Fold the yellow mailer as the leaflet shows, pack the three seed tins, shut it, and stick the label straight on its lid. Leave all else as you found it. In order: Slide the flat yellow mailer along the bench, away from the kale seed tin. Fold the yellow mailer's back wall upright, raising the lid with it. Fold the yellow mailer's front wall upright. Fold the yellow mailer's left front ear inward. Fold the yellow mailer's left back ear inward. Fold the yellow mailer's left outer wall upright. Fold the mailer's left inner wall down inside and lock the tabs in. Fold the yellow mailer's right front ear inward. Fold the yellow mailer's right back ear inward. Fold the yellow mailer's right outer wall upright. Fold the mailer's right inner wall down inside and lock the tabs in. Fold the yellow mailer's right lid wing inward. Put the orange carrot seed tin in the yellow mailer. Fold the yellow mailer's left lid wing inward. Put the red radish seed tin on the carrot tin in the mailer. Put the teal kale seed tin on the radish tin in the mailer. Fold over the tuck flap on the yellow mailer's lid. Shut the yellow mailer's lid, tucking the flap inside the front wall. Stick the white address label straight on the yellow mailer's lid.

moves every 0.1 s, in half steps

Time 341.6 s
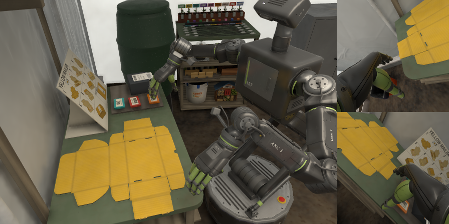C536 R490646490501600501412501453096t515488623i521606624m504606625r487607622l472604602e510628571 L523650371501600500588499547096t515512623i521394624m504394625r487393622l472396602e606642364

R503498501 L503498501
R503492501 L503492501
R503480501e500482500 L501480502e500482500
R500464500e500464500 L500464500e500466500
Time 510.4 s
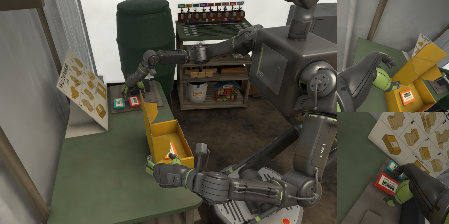C536 R450667516500600500404500472075t515502624i524592625m506592625r490541566l478539560e539631559 L488645387478538590597500523050t515486625i524421625m507421625r490460566l479461560e592655363

R497526499500496500500
R496526498t500512500i500488500m500488500
R496518498t500499500i500502500m500502500
R499510498t500501500i500502500m500502500r500500498l501500498
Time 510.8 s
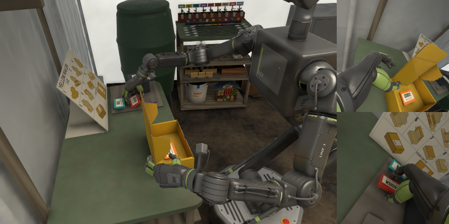C536 R449672515499600500405499470051t515514624i524580625m506580625r490541566l478539560e539632558 L488645387478538590597500523050t515486625i524421625m507421625r490460566l479461560e592655363

Rr500500497
Rt501509499i500494499m500494499l500500497
Rt501509499i500493499r500500497
Rt501510499i500492500m500494499l500500498
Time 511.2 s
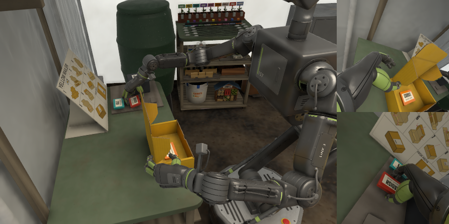C536 R449673515500600500405500470050t515515624i524580625m506580625r490540563l479539557e539633558 L488645387478538590597500523050t515486625i524421625m507421625r490460566l479461560e592655363

Rt500511499i499492500m500494500r500501498l500501498
Rt501512499r499501498
Rt501514498i499491499m500493499l500501498
R500496500t501516498m500493498r500501498
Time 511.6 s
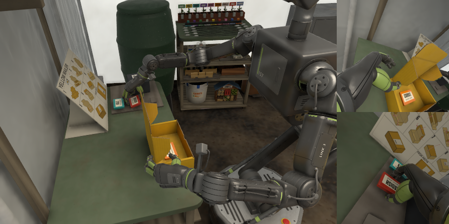C536 R449673515500600500405500470049t515515624i524579625m506579625r490541560l478540555e539633558 L488645387478538590597500523050t515486625i524421625m507421625r490460566l479461560e592655363

hold
R502496499t501517497i499490499m500492498r500501498l501500499
R502496499t501519497i499489499m500491498l500501498
hold
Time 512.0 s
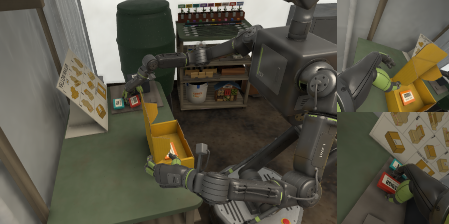C536 R448673515500600500405500470048t515516624i524579626m506579625r490542558l478541553e539633557 L488645387478538590597500523050t515486625i524421625m507421625r490460566l479461560e592655363

Rm500490498r500501498
R504482499m500491498
R507452500t502518497l500500499
R522434490
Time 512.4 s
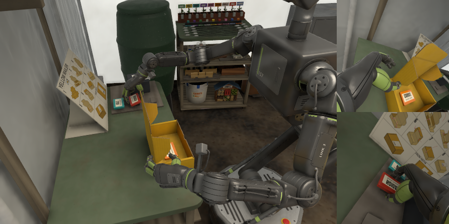C536 R449669515500600500405500470037t515523623i523574625m506575624r490543556l478542551e539631558 L488645387478538590597500523050t515486625i524421625m507421625r490460566l479461560e592655363

R548434467499502506500i499490498m500492499e509484523
R567450446498502508500t500499501i500501500m500499501
R580468433498502508500t498484503i501509501m500507502r500498507l501498506
R580482430496504508500
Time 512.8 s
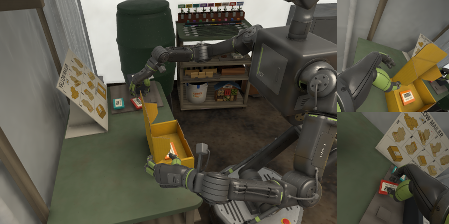C536 R462658505494600499404494471028t516528623i523571625m506571624r490542558l478541552e542630563 L488645387478538590597500523050t515486625i524421625m507421625r490460566l479461560e592654363

R551490455i501505501
R519496485498500501500t500496500
Rr500500502l500500502
hold
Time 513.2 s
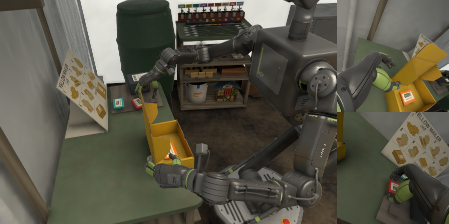C536 R468657499492600497404491473044t515517624i524576626m506576625r490541563l478540557e543632563 L488645387478538590597500523050t515486625i524421625m507421625r490460566l479461560e592654363

Rr500500502l500500502
R498498504500498500500t500492500i500508500m500508500r500499501
R484500516501492497500t500485500i500515500m500515500r500499501
R468502532504486495500
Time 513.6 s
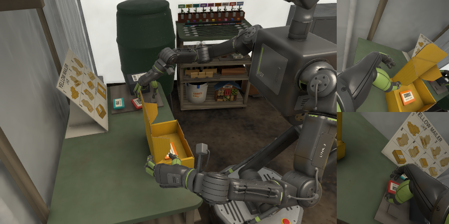C536 R467657500493600497405492470059t515510624i524584626m506584625r490540565l478539559e543631563 L488645387478538590597500523050t515486625i524421625m507421625r490460566l479461560e592654363

R451504546504478492500
R447510549503474491500
R455520541503480493500
R472530527502488496500
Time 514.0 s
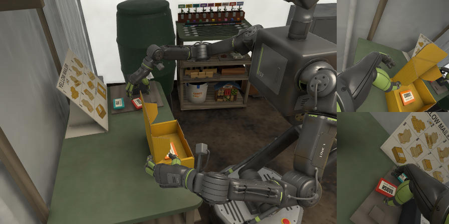C536 R456660510500600499411499455074t515502624i524591626m506591625r490540566l478539559e540628562 L488645387478538590597500523050t515486625i524421625m507421625r490460566l479461560e592654363

R489532512502494499500
R498526504
R503514501
hold
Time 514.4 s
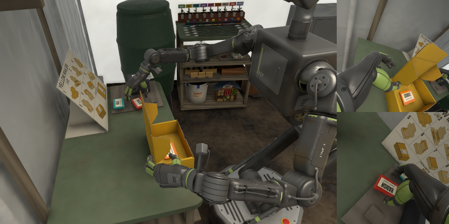C536 R454666512500600500412500453074t515502624i524591626m506591625r490540566l478539559e540629561 L488645387478538590597500523050t515486625i524421625m507421625r490460566l479461560e592654363

R502498499
hold
R502502499t500511500i500493500m500492500
R501514502t500514500i500489500m500488500
R501524502t500513500i500489500m500488500
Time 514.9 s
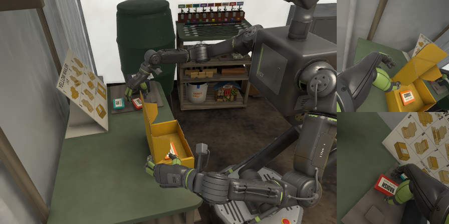C536 R454668512500600500412500453058t515511624i524584626m506584625r490540566l478539559e540630561 L488645387478538590597500523050t515486625i524421625m507421625r490460566l479461560e592654363

R503520501t500504500i500495500m500495500
R502512499t500502500
R503510501t501503500i499497500m500498500
Rt501506500i499496500m500496500r500500498l501500499
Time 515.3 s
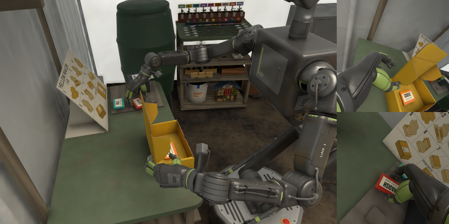C536 R454670512500600500412500453051t515514624i524580626m506580625r490540566l478539559e540631561 L488645387478538590597500523050t515486625i524421625m507421625r490460566l479461560e592654363

Rt501508499r500500497l501500498
Rt501509499i500495499m500495499l500500497
Rt501511499r500500497
Rt501512499i500494499m500494499l500500498
R501498502500500500500
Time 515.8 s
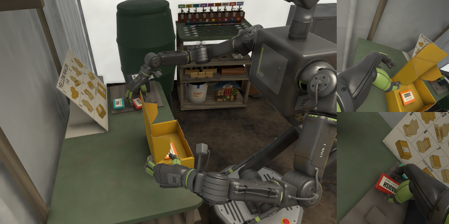C536 R454670512500600500412500453050t515515624i524580625m506579625r490540562l478540556e540631561 L488645387478538590597500523050t515486625i524421625m507421625r490460566l479461560e592654363

Rt501514499i499493500m500493499r500501498l501501498
Rt501515498i499492500m500492499
R503500501t500509499i500496500m500495499
R503498501t500508499m500496499
hold
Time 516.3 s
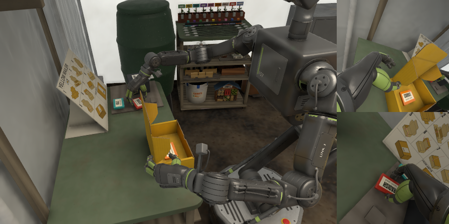C536 R454670512500600500412500453050t515515624i524579626m507579625r490541560l479541554e540631561 L488645387478538590597500523050t515486625i524421625m507421625r490460566l479461560e592654363

Rr500500501l500499501
hold
Rt500507499i499497499m500497499l500500501
R503502501t500503500i500499500m500499500
R504508499t500499500i500501500m500501500r500500499l500501499
R504508499t500497500i500503500m500503500
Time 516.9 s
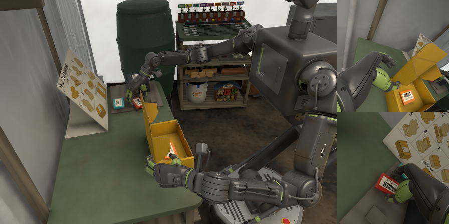C536 R454671512500600500412499453053t515513624i524581626m507581625r491541560l478541555e541631561 L488645387478538590597500523050t515486625i524421625m507421625r490460566l479461560e592654363

Rt500496500i500504500m500503500
R501500502m500502500
Ri500501500r500500501l501499501
Rr500500502l501499503
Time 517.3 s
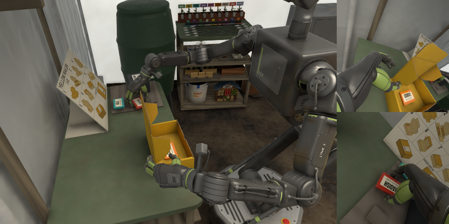C536 R454672512500600500412500453058t515510624i524584626m507583625r491541560l479540555e541631561 L488645387478538590597500523050t515486625i524421625m507421625r490460566l479461560e592654363

R502496499l500499504
Rr499500502
Rr499500502
Rt500504500i500497500m500497500r500499504l500500502
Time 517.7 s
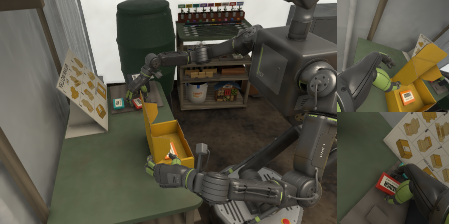C536 R454672512500600500412500453058t515510624i524584626m507583625r490541563l478539558e541631561 L488645387478538590597500523050t515486625i524421625m507421625r490460566l479461560e592654363

Rt500505500i500495500m500495500
Rt500505500i500495500r500500502
Rt500499500i500495500m499500500
Rt500506500i499498500m500498500
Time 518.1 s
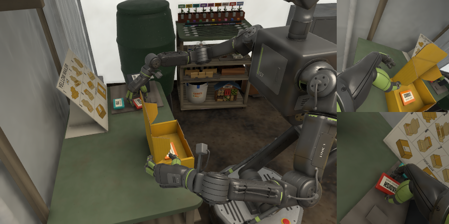C536 R454672512500600500412500453053t515511624i524579626m506580625r490540566l478539560e541631561 L488645387478538590597500523050t515486625i524421625m507421625r490460566l479461560e592654363

Rt501515498i499495499m500494498r500500497l501500498
Rt502524496i499491499m500490498
Ri499490498r500500497l501500497
Rt501522496i499488498m499488497r500500497
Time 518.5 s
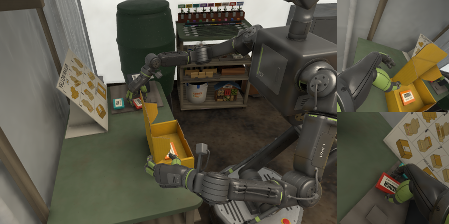C536 R454672512500600500412500453050t515515624i524580625m506580625r490540563l479540557e541631561 L488645387478538590597500523050t515486625i524421625m507421625r490460566l479461560e592654363

Rr500500497l501500498
Rr500500497l500500498
R503494501
R503474501m500489498r500501497l500500498
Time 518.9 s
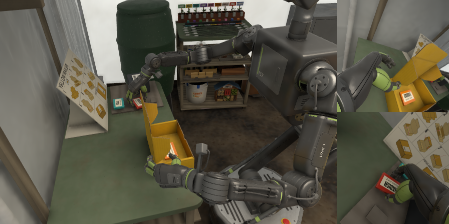C536 R454671512500600500412500453050t515515624i524579625m506579625r490540560l479540555e541631561 L488645387478538590597500523050t515486625i524421625m507421625r490460566l479461560e592654363

R503448498500502500500
R522434482499504503500r500501498l500501498
R546438461499508506500
R565456443497510507500
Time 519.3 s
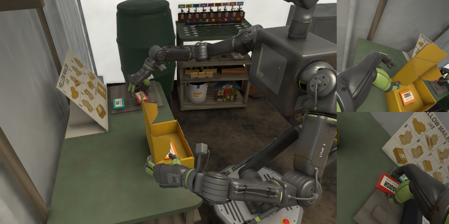C536 R460658506497600499410497457050t515515624i524579625m506579625r490541557l478541553e541629563 L488645387478538590597500523050t515486625i524421625m507421625r490460566l479461560e592654363

R575474433496512508500r499501499l500501498
R582484429495514511500
R581486427495514511500
R581486427495512511500r500501499
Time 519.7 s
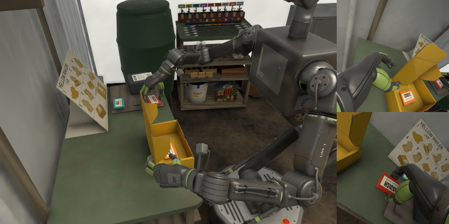C536 R477655491488599497407488466050t515515624i524579625m506579625r490542556l478541551e544633563 L488645387478538590597500523050t515486625i524421625m507421625r490460566l479461560e592654363

R579484428497512509500
R578486426496512508500
R576486423496512508500
R563490415497508507500
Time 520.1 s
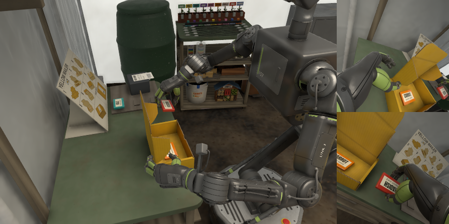C536 R494652474481598495405480475050t515515624i524579625m506579625r490542556l478541551e542641553 L488645387478538590597500523050t515486625i524421625m507421625r490460566l479461560e592654363

R544494406498504504500
R533496400500502500500e464518396
R529498397e468510394
R521500398501500497500e475504393
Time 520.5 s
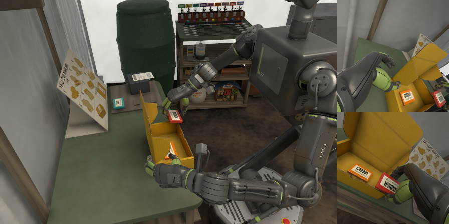C536 R501652452480598495405480477050t515515624i524579625m506579625r490542556l478541551e536646531 L488645387478538590597500523050t515486625i524421625m507421625r490460566l479461560e592654363

R511502397501500494500
R486504403503500483500e475478401
R463512409506498474500e460448418
R458538432505498475500e466450451
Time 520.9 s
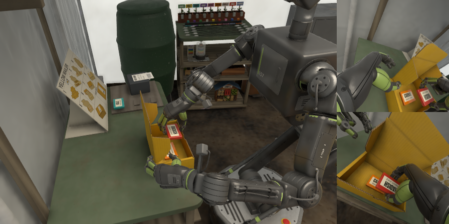C536 R498654433492600499403492476050t515515624i524579625m506579625r490542556l478541551e530640509 L488645386478537590597500523050t515486625i524421625m507421625r490460566l479461560e592654363

R468568461502500482500e491486477
R484574484500500490500e511514495
R496562498e515520504
R501544504
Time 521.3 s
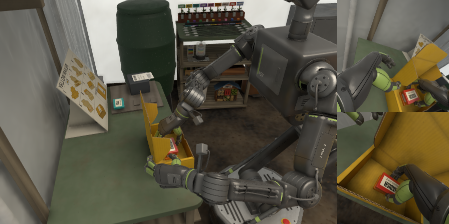C536 R494669427500600500403501476050t515515624i524579625m506579625r490542556l478541551e530640506 L488645387478538590597500523050t515486625i524421625m507421625r490460566l479461560e592654363

R501528504
R499514503
hold
hold
R501500504t501514499i500493500m500493499
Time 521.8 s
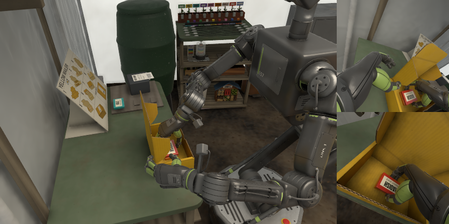C536 R494672427500600500403500476050t515514624i524579625m506579625r490542556l478541551e531642507 L488645387478537590597500523050t515486625i524421625m507421625r490460566l479461560e592654363

R502496503t500502500i500499500m500499500
R503482505499500503500t500498500i500502500m500502500
R508462504498500508500t500497500i500504500m500504500
R512430506497500514500t500493500i500508500m500508500r500499501l500499501
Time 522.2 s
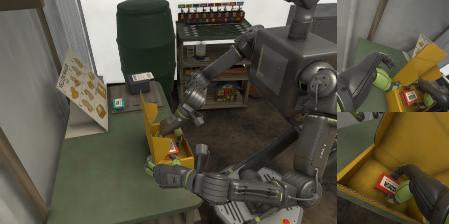C536 R495668427497600500403497476055t515512624i524581625m506581625r490542556l478541551e530641507 L488645387478537590597500523050t515486625i524421625m507421625r490460566l479461560e592654363

R519412514495500518500t500489500i500511500m500511500r500497503
R532426543495500518500t500492500i500508500m500508500r500498506l500499504e490488534
R541452574495500518500i500503500e497500566
R531476593497500514500l501499506e506508586
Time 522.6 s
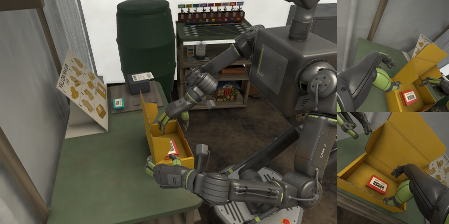C536 R500653436484599496404483476074t515502625i524591625m506591625r490540561l478540554e528639515 L488645386478537590597500523050t515486625i524421625m507421625r490460566l479461560e592654363

R514490605498500508500r500500502e514506597
R496498607r500500502l501499504e520498606
R482500605r500500502e524488608
R471500603r500500502e528480607
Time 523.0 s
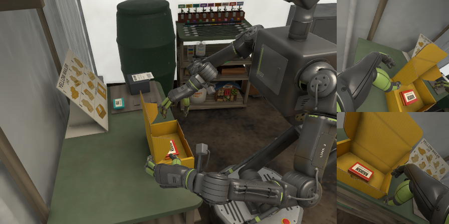C536 R499652458480598495405479476075t514502624i524591625m506591625r490540564l479539559e532639538 L488645387478538590597500523050t515486625i524421625m507421625r490460566l479461560e592654363

R463500598r500500502e533474601
R444500585501502497500
R425502571501502494500
R414504562502500492500
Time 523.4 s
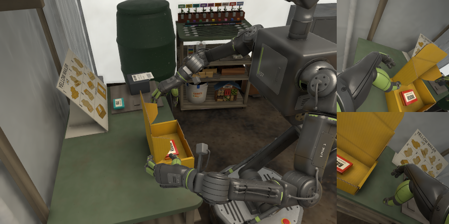C536 R487653477482598496404482477075t514502624i524591625m506591625r490540566l479539560e538633556 L488645387478538590597500523050t515486625i524421625m507421625r490460566l479461560e592654363

R411504557502500492500
R411504554503502493500
R411504554503502493500
R411504557501500494500
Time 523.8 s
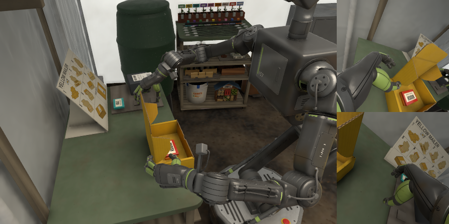C536 R467654489489599497403489477075t515502625i524591625m506591625r490540566l479539560e537628558 L488645387478538590597500523050t515486625i524421625m507421625r490460566l479461560e592654363

R411504557501500494500
R411504554503502493500
R410502553503502493500
R410504553503500493500
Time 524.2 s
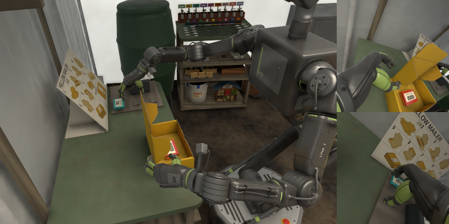C536 R450655499494600499403494477075t515502625i524591625m506591625r490540566l479539560e532624554 L488645387478538590597500523050t515486625i524421625m507421625r490460566l479461560e592654363

R414506552503500493500
R424516548501502494500
R439530538501502497500
R466542521502500499500
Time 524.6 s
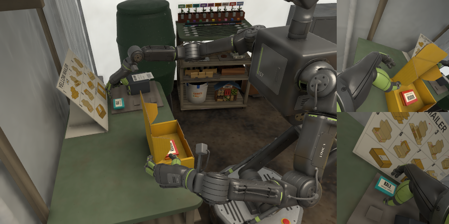C536 R430660511500600499402500478075t515502625i524591625m506591625r490540566l479539560e525620544 L488645387478538590597500523050t515486625i524421625m507421625r490460566l479461560e592654363

R489546505
R502530499
hold
hold
